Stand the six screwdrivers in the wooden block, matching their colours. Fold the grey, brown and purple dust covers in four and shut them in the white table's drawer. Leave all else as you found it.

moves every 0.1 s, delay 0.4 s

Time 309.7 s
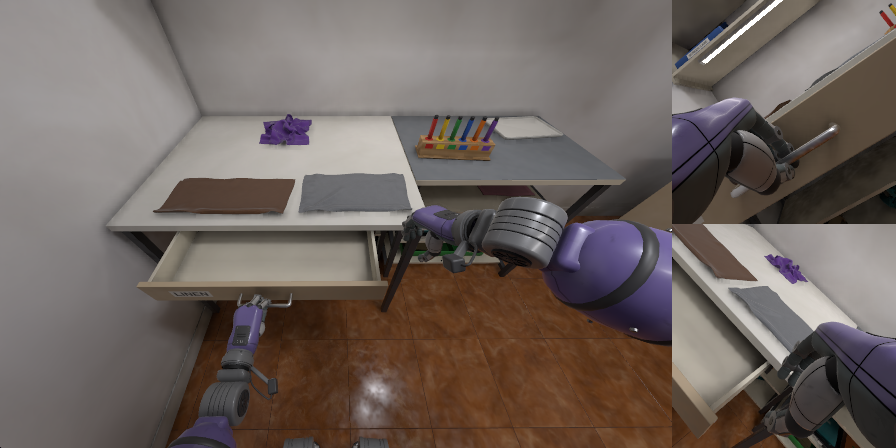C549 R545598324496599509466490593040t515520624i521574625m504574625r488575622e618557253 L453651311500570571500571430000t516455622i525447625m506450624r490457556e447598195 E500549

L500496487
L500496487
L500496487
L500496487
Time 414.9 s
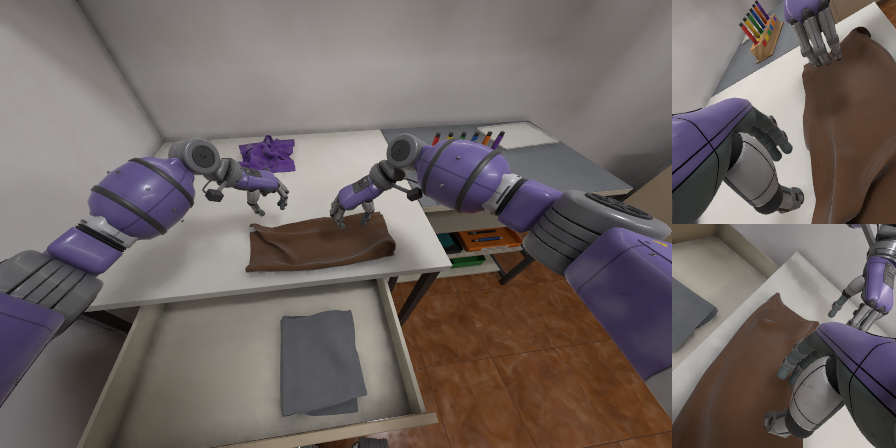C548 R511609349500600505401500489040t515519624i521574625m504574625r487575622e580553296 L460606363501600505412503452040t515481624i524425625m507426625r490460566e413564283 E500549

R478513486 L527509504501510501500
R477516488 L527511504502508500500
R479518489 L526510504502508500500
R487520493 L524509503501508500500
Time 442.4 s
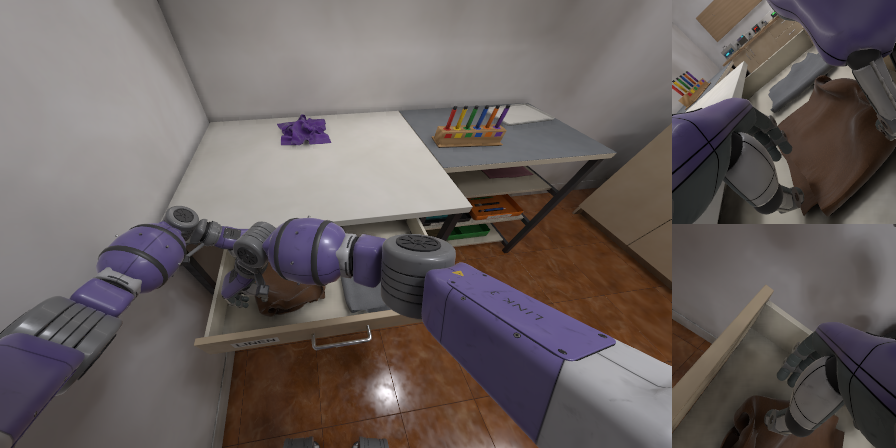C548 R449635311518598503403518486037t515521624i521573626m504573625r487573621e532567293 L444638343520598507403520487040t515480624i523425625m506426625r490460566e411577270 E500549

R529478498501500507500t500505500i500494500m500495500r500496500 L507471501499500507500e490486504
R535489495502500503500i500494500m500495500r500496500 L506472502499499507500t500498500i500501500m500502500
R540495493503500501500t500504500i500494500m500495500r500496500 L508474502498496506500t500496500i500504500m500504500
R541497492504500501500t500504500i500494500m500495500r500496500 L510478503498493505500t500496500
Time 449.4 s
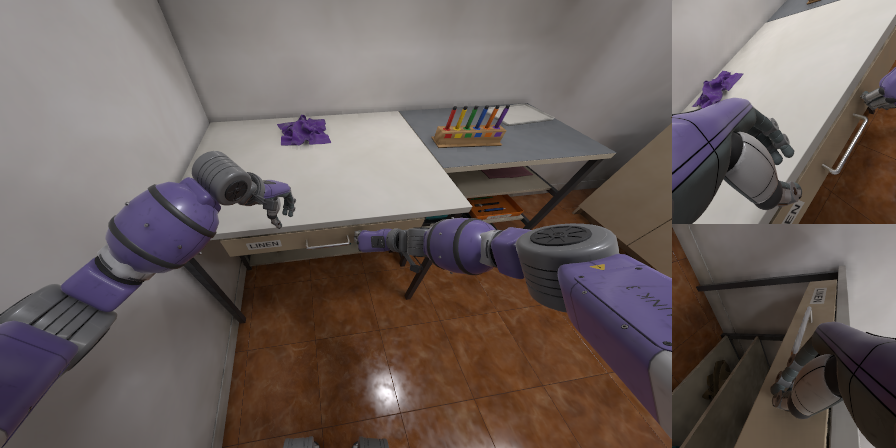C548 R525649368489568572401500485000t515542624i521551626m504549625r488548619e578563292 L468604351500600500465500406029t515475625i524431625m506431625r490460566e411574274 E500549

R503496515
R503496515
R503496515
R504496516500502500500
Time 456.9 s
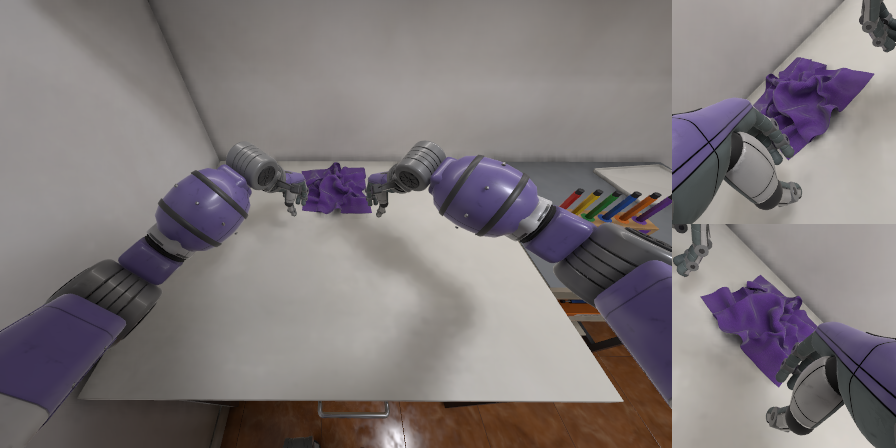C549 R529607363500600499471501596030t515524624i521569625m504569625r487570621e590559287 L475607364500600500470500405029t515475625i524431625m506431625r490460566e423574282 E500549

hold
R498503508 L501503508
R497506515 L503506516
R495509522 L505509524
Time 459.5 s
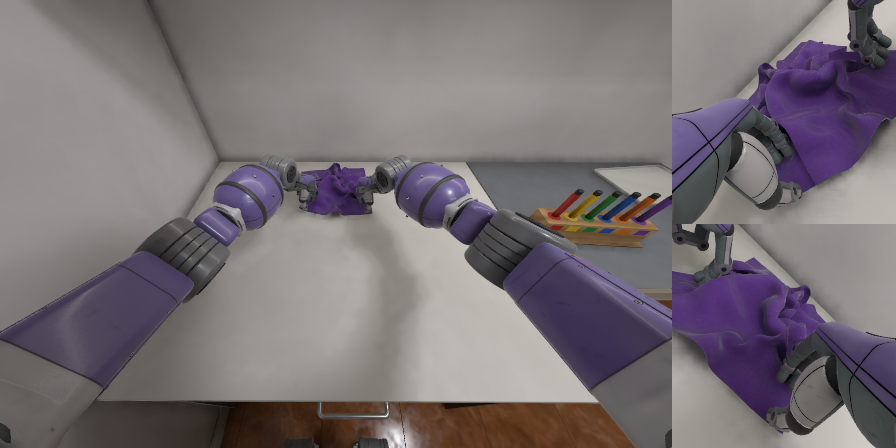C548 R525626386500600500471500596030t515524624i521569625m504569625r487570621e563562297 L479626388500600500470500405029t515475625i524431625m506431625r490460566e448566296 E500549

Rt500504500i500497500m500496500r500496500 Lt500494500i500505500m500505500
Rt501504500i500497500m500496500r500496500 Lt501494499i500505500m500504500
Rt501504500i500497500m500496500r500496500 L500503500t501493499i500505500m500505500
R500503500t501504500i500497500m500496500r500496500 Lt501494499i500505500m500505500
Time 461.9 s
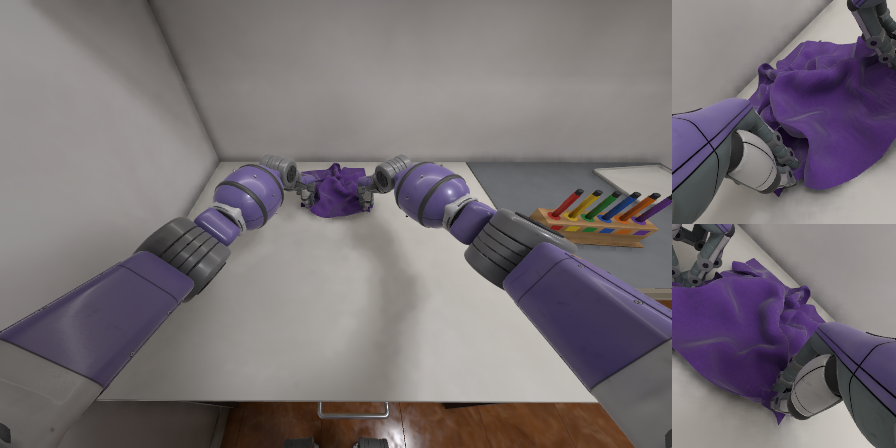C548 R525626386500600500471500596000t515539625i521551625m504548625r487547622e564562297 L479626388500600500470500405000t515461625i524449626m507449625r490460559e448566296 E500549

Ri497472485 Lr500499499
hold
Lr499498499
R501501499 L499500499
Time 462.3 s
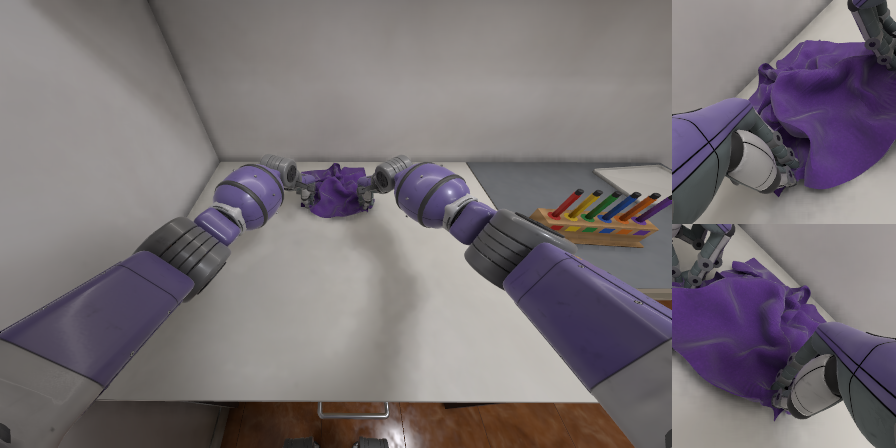C548 R525626386500600500471500596000t515541624i522553626m504547625r487547622e564562297 L479626388500600500470500405000t515461625i524449626m507449626r490459557e448566296 E500549

R502495499 L498494498
R504487497 L497486497
R506479495i497469483 L495479494
R509477493 L491478491
R512479492 L488480489
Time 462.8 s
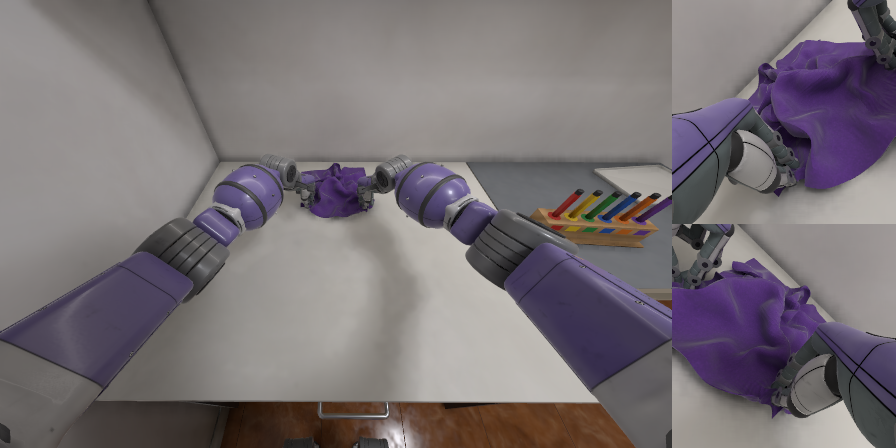C548 R525625385500600500471500596000t517543623i522555627m504548625r487547622e565562296 L479625388500600500470500405000t515461625i524449626m507448626r489457556e447567295 E500549

R514480491 L487480488
R514481490 L488481488
R514481491i497468483 L488482488
R512484492 L489485490
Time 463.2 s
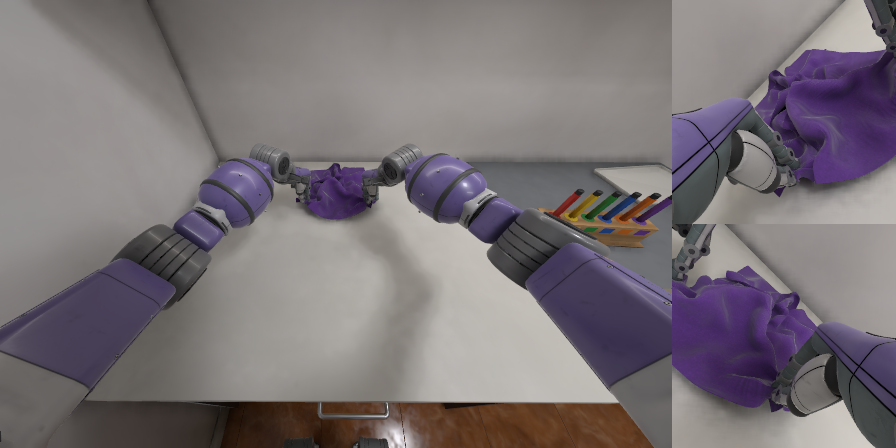C548 R529616383500600500471500596000t518545623i521556627m504547625r487547621e574560295 L475615384500600500470500405000t515461625i524449626m507448626r489457556e438568293 E500549

R509487494 L491488492
R507491495 L494491494
R505495497 L496494496
R502498499
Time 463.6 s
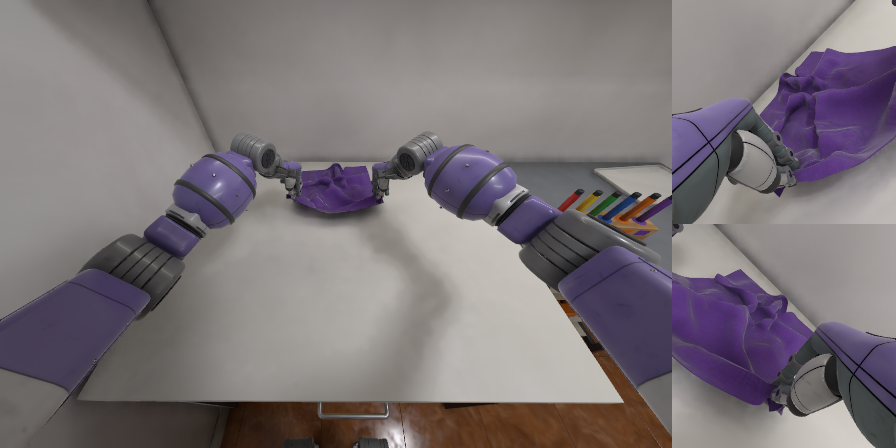C548 R535608379500600500471500596000t518545623i522556627m504547625r487547621e582559292 L470608379500600500470500405000t515461625i524449626m507448626r489457556e430569290 E500549

hold
hold
hold
hold
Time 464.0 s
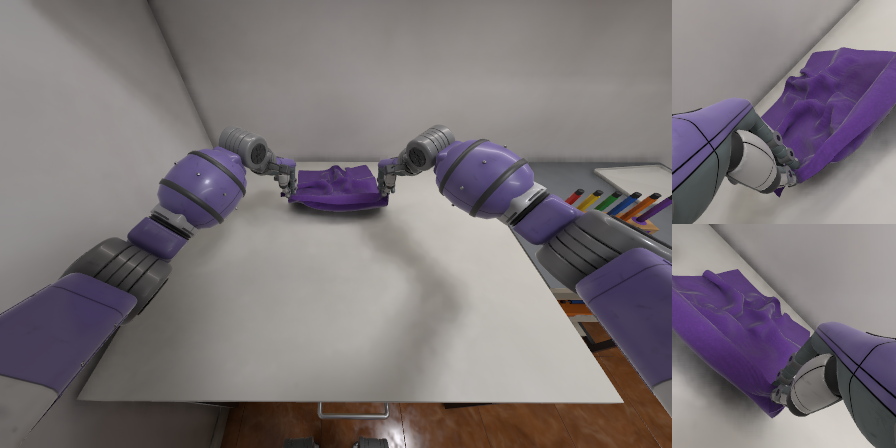C548 R537605377500600500471500596000t518545623i522556627m504547625r487547621e585558291 L468605377500600500470500405000t515461625i524449626m507448626r489457556e427569289 E500549

hold
R500491496501501500500 L500491497501500500500
R500480492503501500500 L500480493503500500500
R501471489504500500500e517490494 L500471489504500500500
R501467487505500500500e518488494 L499467486504500500500
R500464486505500500500 L499464486505500500500
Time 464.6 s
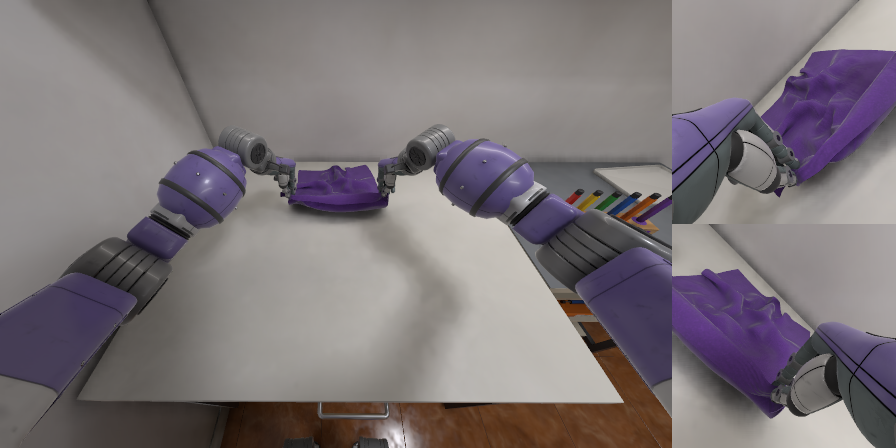C548 R537603376500600500471500596000t518545623i522556627m504547625r487547621e586557291 L468603377500600500470500405000t515461625i524449626m507448626r489457556e427569288 E500549

R500464486505500500500 L499465486505500500500
R501463486505500500500 L499463486505500500500
R501464486504500500500 L500463487504501500500e488489500
R501463487505500500500 L499463488505501500500
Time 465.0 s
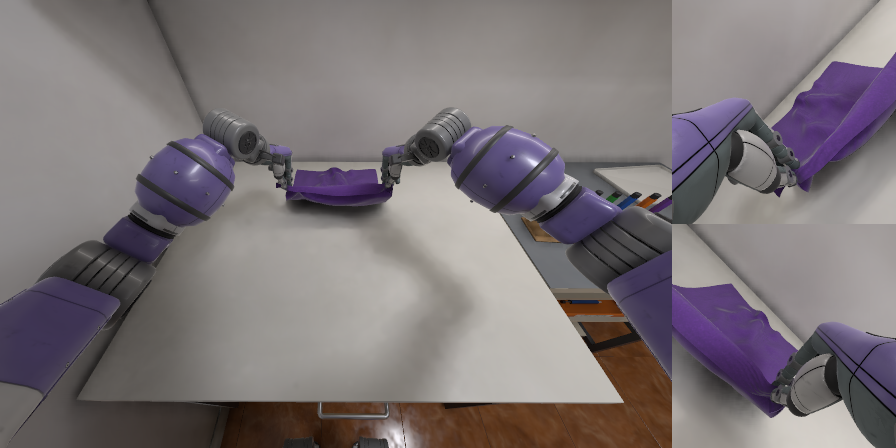C548 R537589372500600508471492596000t518545623i522556627m504547625r487547621e593553288 L468589372500600508470507405000t515461625i524449626m507449625r489457556e421568286 E500549

R500463489505500500500 L499464488505500500500
R500463490505500500500 L499463489505500500500
R500462490505500500500e507484499 L500462490505500500500
R501463489505500499500 L500463490505500500500
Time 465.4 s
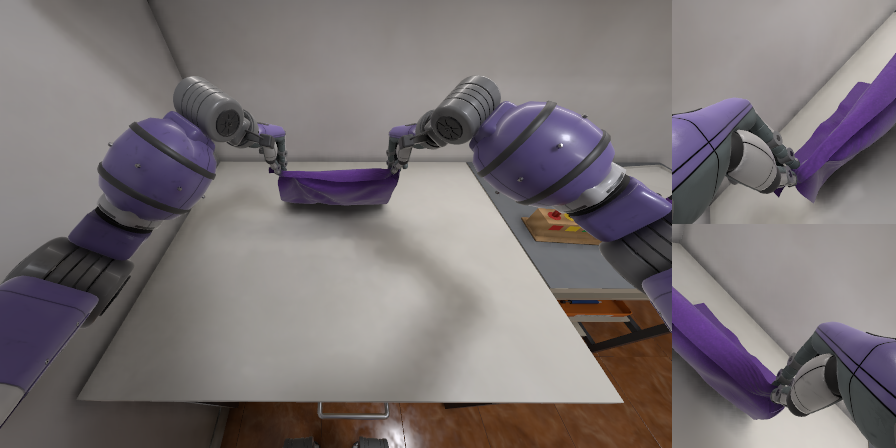C548 R537573366500599516472485595000t518545623i522556627m504547625r487547621e598549286 L468573366500599516469515406000t515461625i524449626m507449625r489457556e416564286 E500549

R501464489505500499500 L499464490505500500500
R500463490505499500500 L499463490505500500500
R500464491505499500500 L499463490505500500500
R501467491504500500500 L500467491504500500500
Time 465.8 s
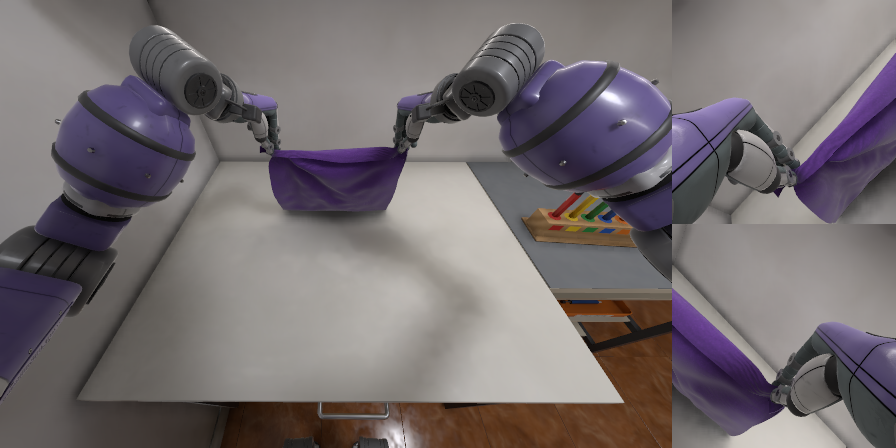C548 R537556362501597524472477593000t518545623i522556627m504547625r487547621e601542285 L468557362500597524470523407000t515461625i524449626m507449625r489457556e414559288 E500549

R501473492504500500500 L500473493503500500500
R501480495503500500500 L500479495503500500500
R501486497502500500500 L499485496
R500492498 L499493498501501500500
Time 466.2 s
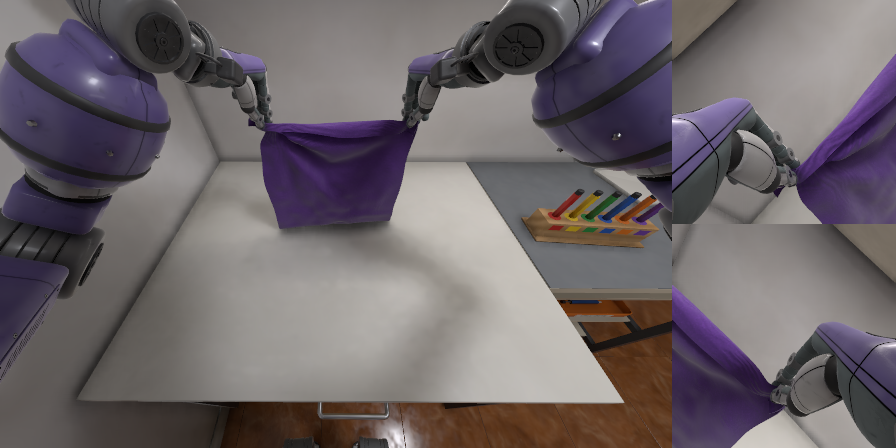C548 R537541357500595531471470591000t518544623i522555627m504547625r487547621e602537286 L467541358500595531470530409000t515461625i524449626m507449625r489457556e414553290 E500549

hold
L500500500500500500500
hold
hold
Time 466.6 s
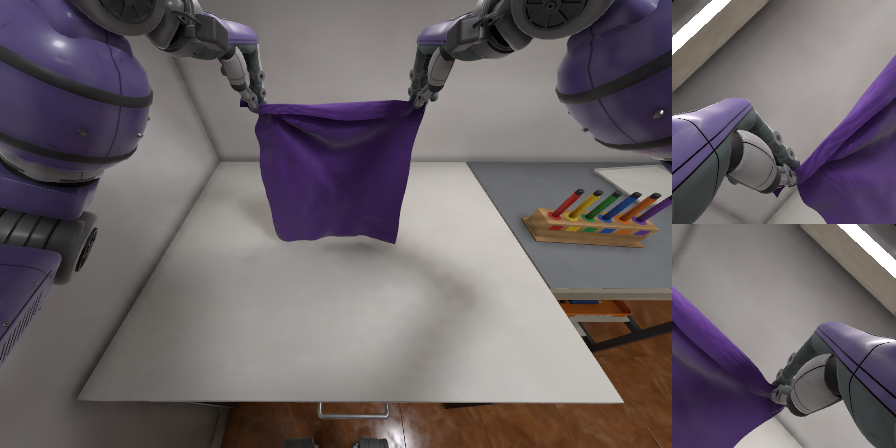C548 R538534356500594534471467590000t518544623i522555627m504547625r487547621e602534286 L467534356500594534470533410000t515461625i524449626m507449625r489457556e414550291 E500549

hold
B498498500
B495493500
B492487500
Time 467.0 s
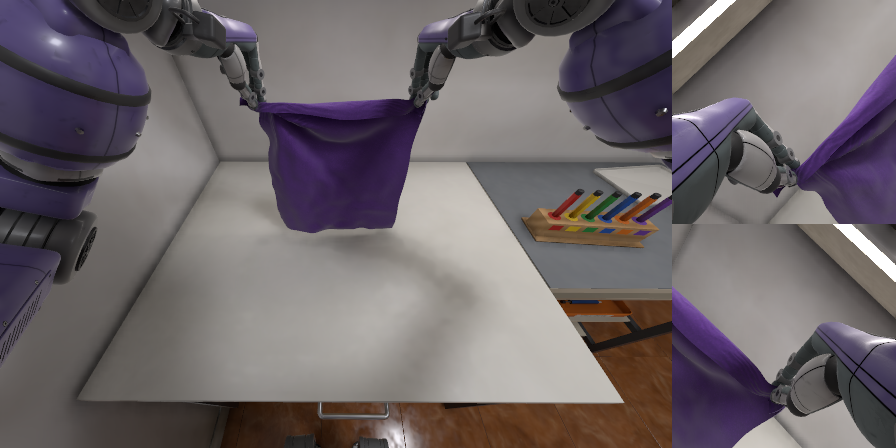C548 R538534356500594534471467590000t518544623i522555627m504547625r487547621e602534286 L467534356500594534470533410000t515461625i524449626m507449625r489457556e414550291 E500549

B488482500
B485476500
B482472500
B480469501
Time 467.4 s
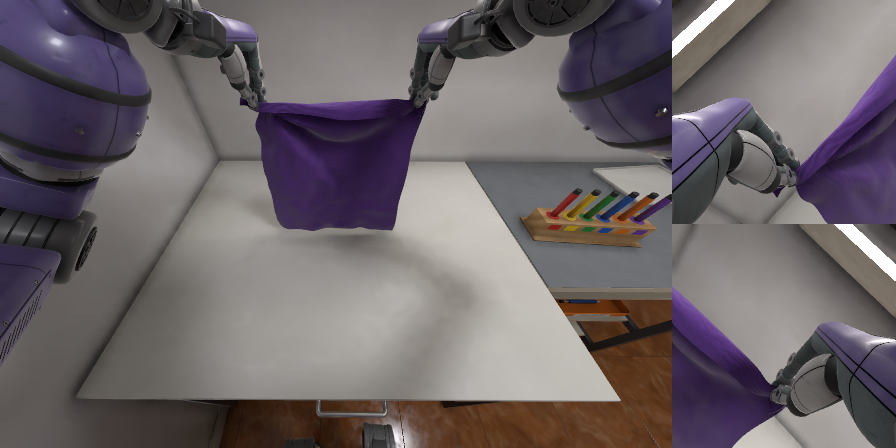C548 R538534356501594534471468590000t518544623i522555627m504547625r487547621e603534286 L467534356500594534470533410000t515461625i524449626m507449625r489457556e414550291 E500549

B479467501
L500500500 B478466500
B477464500
B478465500
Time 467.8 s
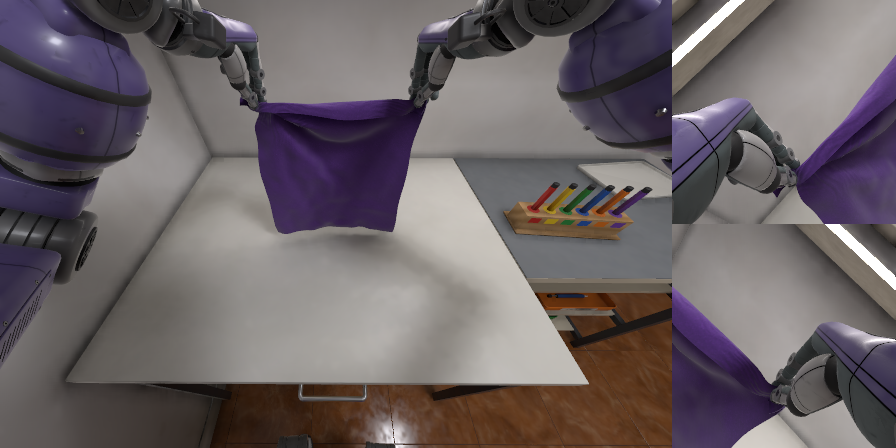C548 R538534356500594534471468590000t518544623i522555627m504547625r487547621e602534286 L467534356500594534470533410000t515461625i524449626m507449625r489457556e414550291 E500549

B479467500
B481469500
B482472501
B485476501
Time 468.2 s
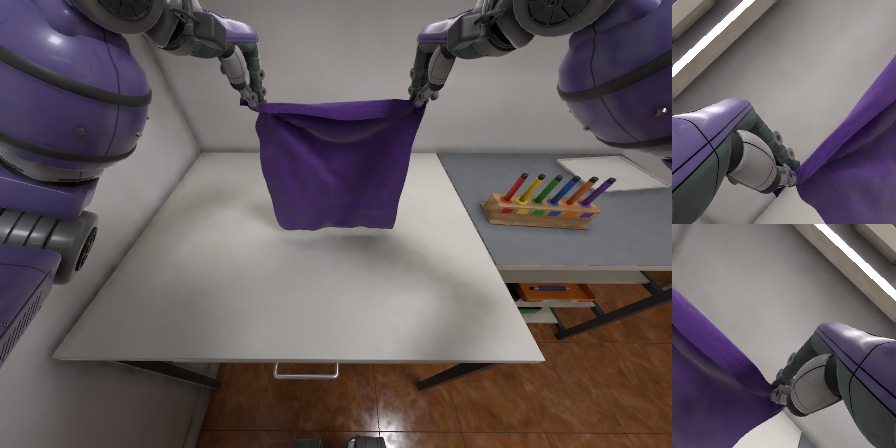C548 R538534356500594534471467590000t518544623i522555627m504547625r487547621e602534286 L467534356500594534470533410000t515461625i524449626m507449625r489457556e414550292 E500549

B488481500
B491486500
B494491500
R499500501
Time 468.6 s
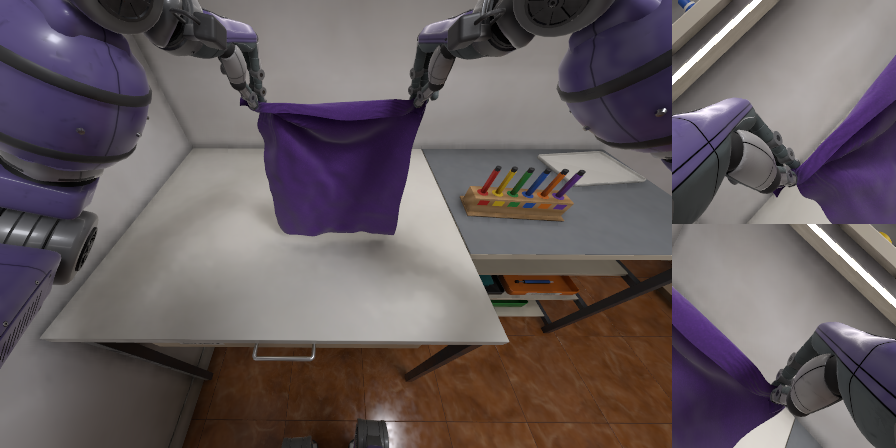C548 R537534356500594534471467590000t518544623i522555627m504547625r487547621e602534286 L467534356500594534470533410000t515461625i524449626m507449625r489457556e414550292 E500549

hold
hold
hold
hold
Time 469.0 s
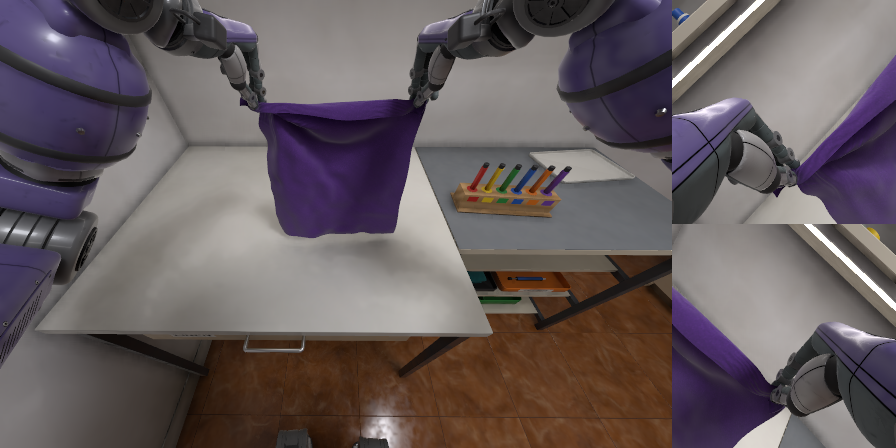C548 R538534356500594534471467590000t518544623i522555627m504547625r487547621e602534286 L467534356500594534470533410000t515461625i524449626m507449625r489457556e414550292 E500549

hold
hold
R500500509501500500500 L500500509501498499500
R500499519502501501500 L500499519502496498500
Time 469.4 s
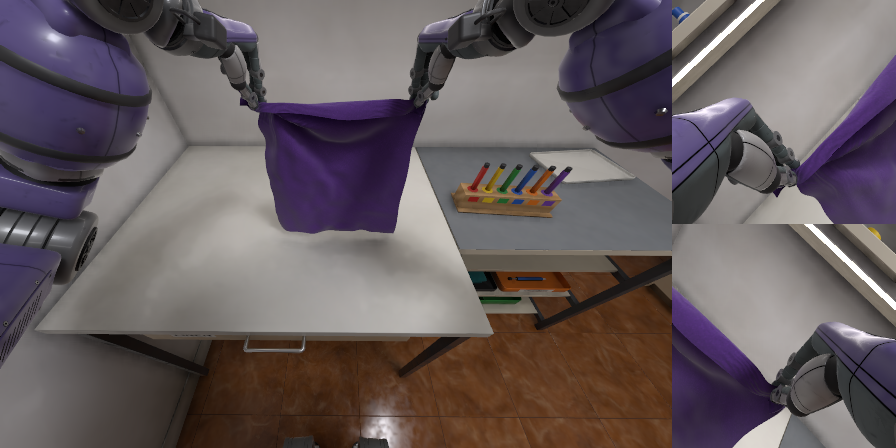C548 R538534356500594534471468590000t518544623i522555627m504547625r487547621e602534286 L467534356500594534470533410000t515461625i524449626m507449625r489457556e414550292 E500549

R500499529504502501500 L500499529503495497500
R500498534505502501500 L500498534505494497500
R501498536505502501500t504541473 L500498536505493497500
R501498536505502501500 L501498537505492496500
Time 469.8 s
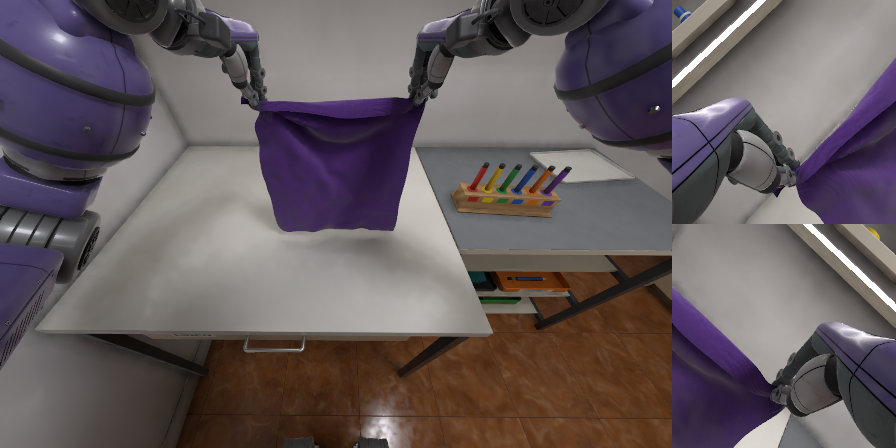C548 R538534360500594535472466590000t518544623i522555627m504547625r487547621e601535287 L467534360501594535473534410000t515461625i524449626m507449625r489457556e415550293 E500549

R500498536505502501500 L501498536506492496500
R500498536506502501500 L501498535506493497500
R500498536506503501500e485497510 L501498536505493497500
R500498535506503501500 L501498536505493496500
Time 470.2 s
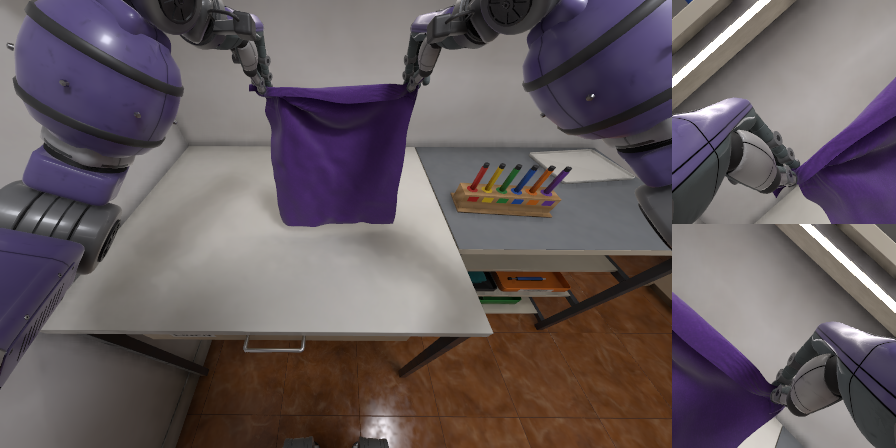C548 R538533375500591541475460588000t518544623i522555627m504547625r487547621e595535292 L468533376501591541484541410000t515461625i524449626m507449625r489457556e422549296 E500549

R500498531505502501500 L501499531505494497500
R500498526504501501500 L501498526505494498500
R500498520504501500500 L500498520504495498500
R500498514503501500500 L500499514502497498500
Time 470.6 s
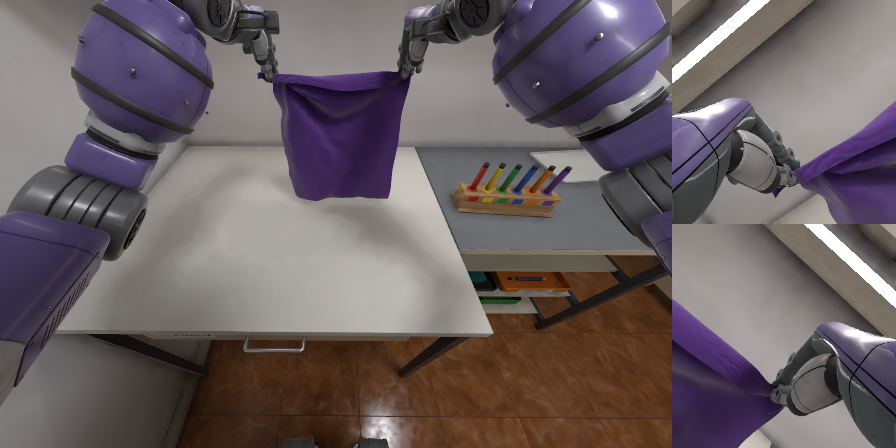C548 R538532391500588548479453586000t518545623i522555627m504547625r487547621e588534296 L468532392501588547496547412000t515461625i524449626m507449625r489457556e429546300 E500549

R500499507
L500500502501500500500
L500500500501500500500
L500500500
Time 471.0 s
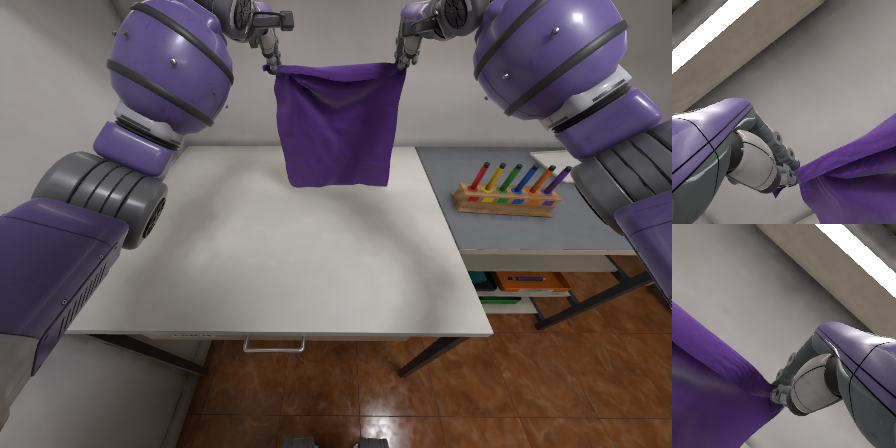C548 R538531401501586552481449584000t518545623i522555627m504547625r487547621e582533299 L468531401500586551504551414000t515461625i524449626m507449625r489457556e435544302 E500549

hold
hold
R500506495 L500506495499500500500
R499513489498500500500 L499513489498501500500
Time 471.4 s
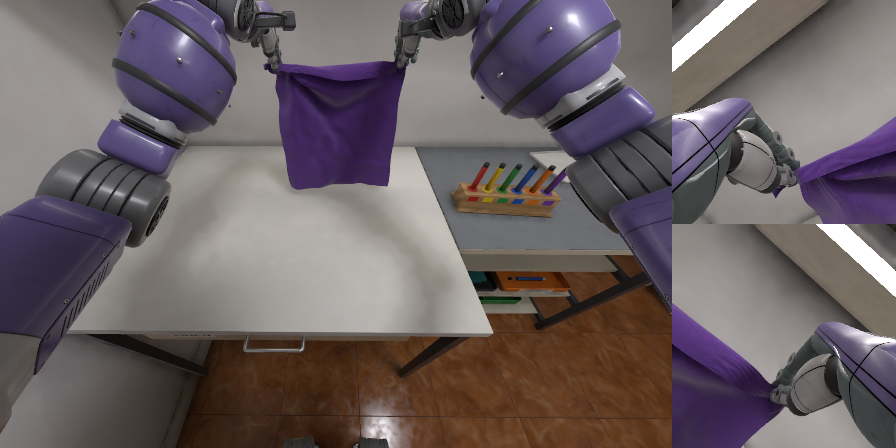C548 R538531401500585552481449584000t518545623i522555627m504547625r487547621e582533299 L468531402500585552504552415000t515461625i524449626m507449625r489457556e435544302 E500549

R499519484497500500500 L499518483497501501500e487513492
R499522480496500501500 L499521479496501501500
R500522477496500501500 L499523477496501501500
R500521475496500500500 L499522476496501500500
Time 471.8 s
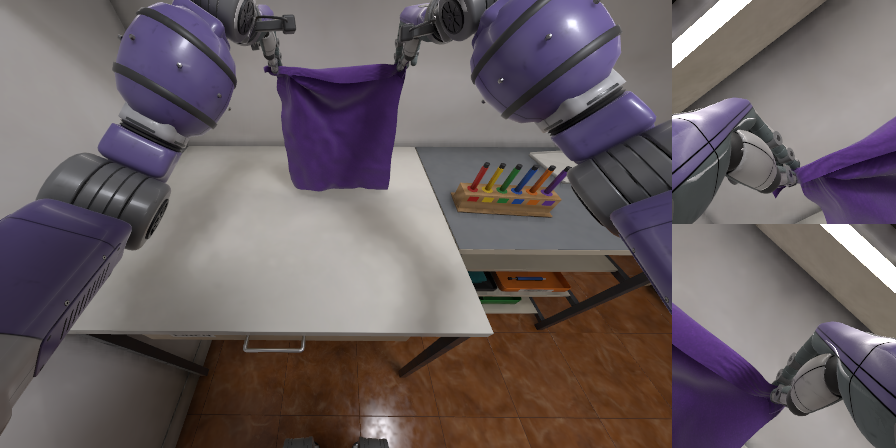C548 R538534399501586551481450584000t518545623i522555627m504547625r487547621e583535298 L468534399501586551504551414000t515461625i524449626m507449625r489457556e434547301 E500549

R500520475497500500500 L500520476497501500500
R500521476496500500500 L500521476496501501500
R500522477496500500500 L500522477496502501500
R499523478496500500500e512507490 L499523478496502500500
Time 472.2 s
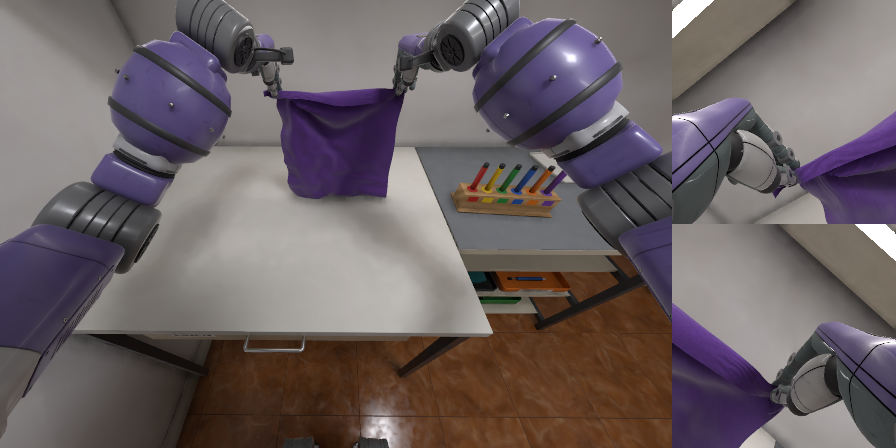C548 R538544389500589546481454587000t518545623i522555627m504547625r487547621e589541294 L467544390500589547502547412000t515461625i524449626m507449625r489457556e428554297 E500549

R499524479496500500500 L500524479495502500500
R500523479495500500500 L500523479495501501500
R500524479495500500500 L500523479496501501500
R499524479496500500500 L500524479496502501500e488510486
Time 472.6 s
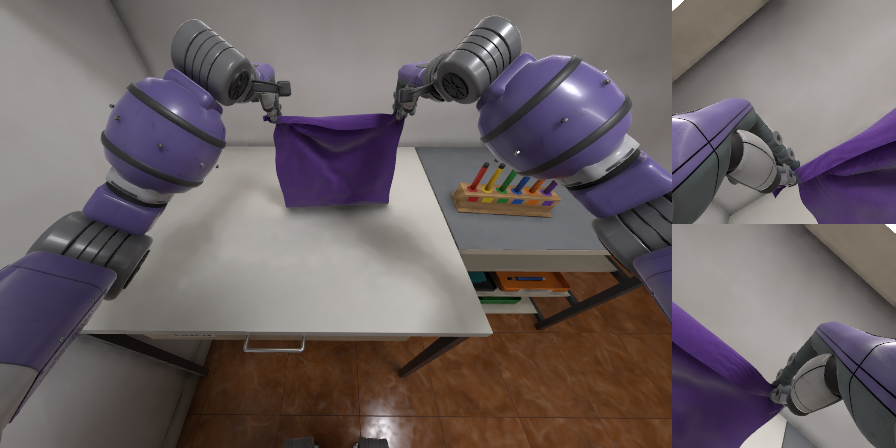C548 R537554378500591542481459589000t518545623i522556627m504547625r487547621e595546289 L467554379501591542500542409000t515461625i524449626m507449625r489457556e423561291 E500549

R500524479496500500500 L500525478495502500500
R500523479496500500500 L500524479495501500500
R500524479495500500500 L500524479495502501500
R500525479495500500500 L500524479496502501500
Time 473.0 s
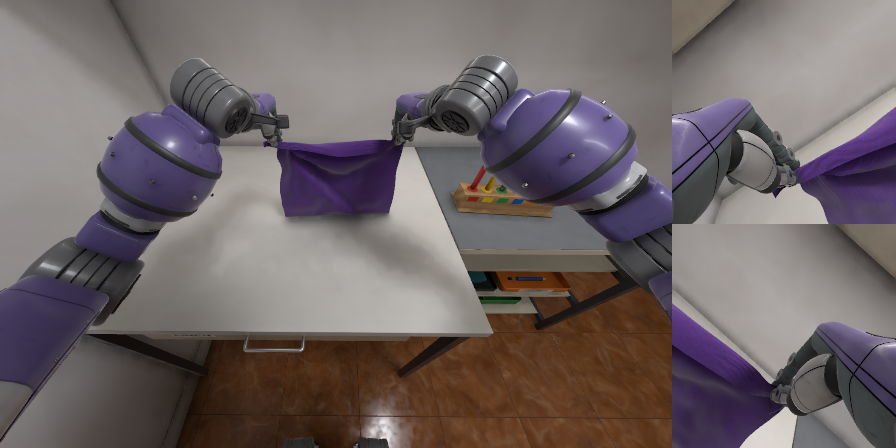C548 R537564369500593536481465592000t518545623i522556627m504547625r487547621e599550284 L467564369500593536497536407000t515461625i524449626m507449625r489457556e418567285 E500549

R499524479496500500500 L500523479496501500500
R499523479496500500500 L499523479496501500500
R500524478495500500500 L500524478495502501500
R500524479495500500500e507504489 L500525478495502501500
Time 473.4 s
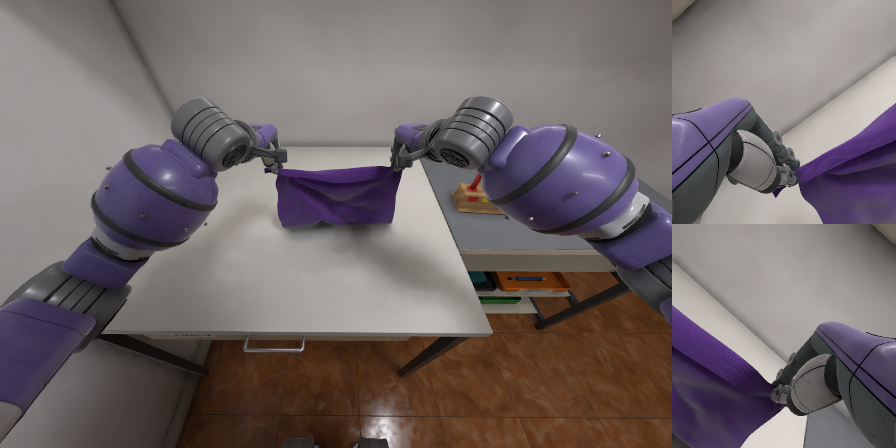C548 R537575359500595530481471594000t518545623i522556627m504547625r487547621e602554279 L467575360501595530494530405000t515461625i524449626m507449625r489457556e414572279 E500549

R500524479496500500500e507504489 L500525479495502500500
R499524479496500500500 L500524479496502500500
R499525478496500500500 L500524479496501501500
R500523479496500500500 L500523479495501501500
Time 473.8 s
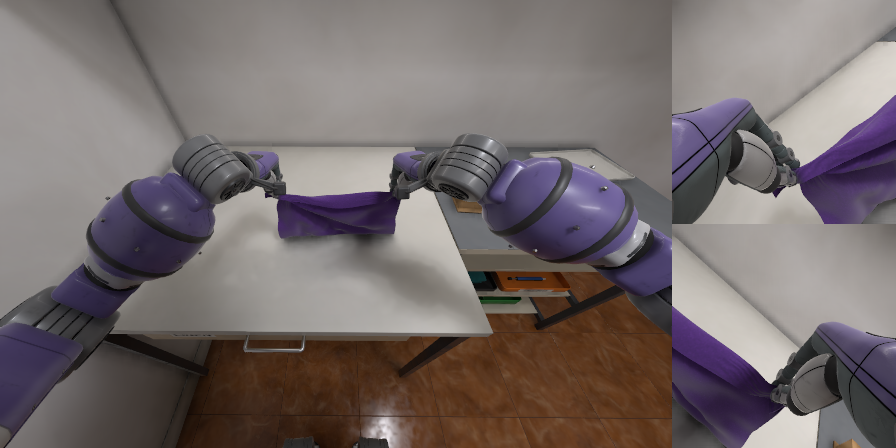C548 R537586350500597524481477595000t518545623i522556627m504547625r487547621e605558275 L467585350500597524492524403000t515461625i524449626m507449625r489457556e411576272 E500549

R500524478495500500500 L500524478495502500500
R500522478496500500500 L500522478496502500500e490502484
R499521476496500500500 L500521475495502501500
R499519474495500500500 L499519474495502501500
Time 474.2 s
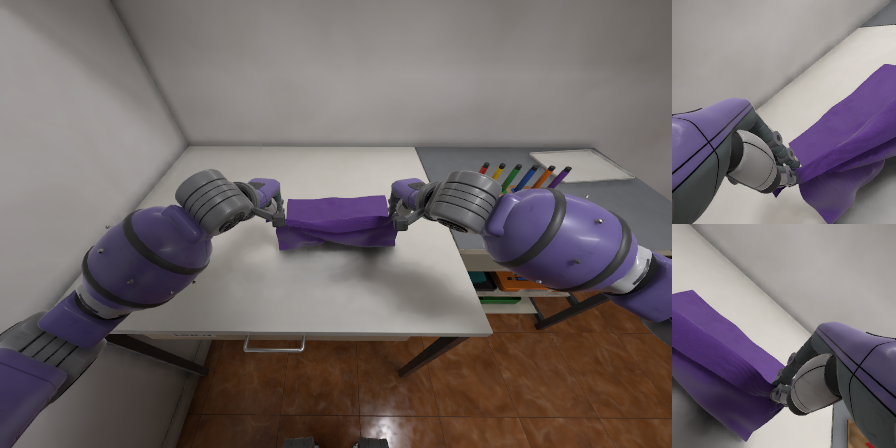C548 R537596340500598518481482597000t518545623i522556627m504547625r487547621e607561270 L467596340500598518490518402000t515461625i524449626m507449625r489457556e408579264 E500549

R500518474495500500500 L500518474495502500500
R500517474495500500500 L500517474495501500500
R500516473495500500500e505501490 L500516473496501500500
R500515472496500500500e506500490 L500515472496501500500
